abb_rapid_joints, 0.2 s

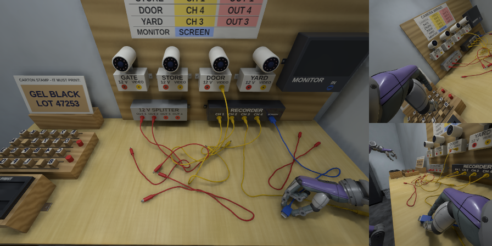R joints 17 47 13 89 106 -85 -41, 347 -310 23, -32 56 -76, 77 62 13, 6, tips 17 31 124, 16 60 125, 7 44 65, -10 41 57. L joints -25 57 68 113 108 -55 -37, 381 460 222, 35 -14 -93, -86 35 -38, 17, tips 15 -24 124, 16 -69 125, 6 -43 74, -10 -40 66. Torso joints 407. Base. Head 0 43. Camera 178 0 513, 74 0 -68, 0 -100 0
T_ROB_R: MoveAbsJ [16.9,47.0,12.7,89.1,106.2,-84.7,-41.1], vmax, fine, tool0;
T_ROB_R: g_MoveTo 6.4;
T_ROB_R: Set_thumb [16.7,31.0,124.2];
T_ROB_R: Set_index [15.7,60.4,125.4];
T_ROB_R: Set_middle [6.7,44.3,65.4];
T_ROB_R: Set_ring [-9.8,41.0,57.1];
T_ROB_L: MoveAbsJ [-24.9,56.7,67.6,112.8,107.6,-55.5,-37.0], vmax, fine, tool0;
T_ROB_L: g_MoveTo 17.3;
T_ROB_L: Set_thumb [15.1,-24.1,124.1];
T_ROB_L: Set_index [15.5,-69.3,125.1];
T_ROB_L: Set_middle [6.4,-43.4,74.2];
T_ROB_L: Set_ring [-10.3,-40.2,66.4];
Set_torso [407.2];
Set_base [0.0,0.0,0.0];
Set_head [-0.1,42.5];

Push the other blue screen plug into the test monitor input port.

T_ROB_R: MoveAbsJ [15.9,48.5,14.8,92.3,107.6,-85.1,-37.9], vmax, fine, tool0;
T_ROB_R: g_MoveTo 0.0;
T_ROB_R: Set_thumb [16.8,40.5,121.2];
T_ROB_R: Set_index [17.2,50.9,122.4];
T_ROB_R: Set_middle [6.7,44.3,62.6];
T_ROB_R: Set_ring [-9.8,41.1,56.8];
T_ROB_L: g_MoveTo 17.1;
T_ROB_L: Set_thumb [15.0,-24.5,124.2];
T_ROB_L: Set_index [15.5,-69.4,125.0];
T_ROB_L: Set_middle [5.6,-43.4,74.2];
T_ROB_L: Set_ring [-10.3,-40.2,66.6];
Set_base [0.1,0.0,0.0];
